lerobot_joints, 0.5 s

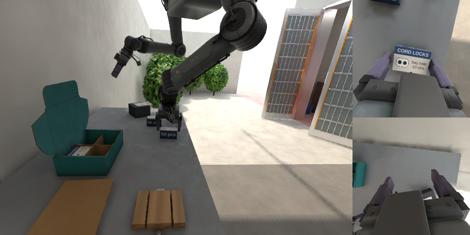R joints -25 23 -10 127 -12 -66 34, 374 -228 275, 52 3 -85, 5 -100 0, 94. L joints -4 37 -61 95 -35 -39 -14, 134 111 50, -11 -30 -95, -94 33 0, 93. Torso joints 679. Base. Camera 360 835 362, -32 -89 -32, -94 33 5
{"right_j1.pos": -25.5, "right_j2.pos": 23.5, "right_j3.pos": -10.5, "right_j4.pos": 127.4, "right_j5.pos": -12.1, "right_j6.pos": -66.1, "right_j7.pos": 34.1, "right_grip.pos": 100, "left_j1.pos": -3.6, "left_j2.pos": 37.3, "left_j3.pos": -60.7, "left_j4.pos": 94.6, "left_j5.pos": -34.6, "left_j6.pos": -39.3, "left_j7.pos": -14.4, "left_grip.pos": 99, "t1.pos": 679.3, "forward.pos": 0.0, "left.pos": 0.0, "turn_left.pos": 0.0}

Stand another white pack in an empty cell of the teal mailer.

{"right_j1.pos": -25.5, "right_j2.pos": 23.4, "right_j3.pos": -10.4, "right_j4.pos": 127.4, "right_j5.pos": -12.2, "right_j6.pos": -66.1, "right_j7.pos": 34.1, "right_grip.pos": 100, "left_j1.pos": -3.6, "left_j2.pos": 37.4, "left_j3.pos": -60.7, "left_j4.pos": 94.8, "left_j5.pos": -34.7, "left_j6.pos": -39.3, "left_j7.pos": -14.3, "left_grip.pos": 86, "t1.pos": 679.3, "forward.pos": 0.0, "left.pos": 0.0, "turn_left.pos": 0.0}
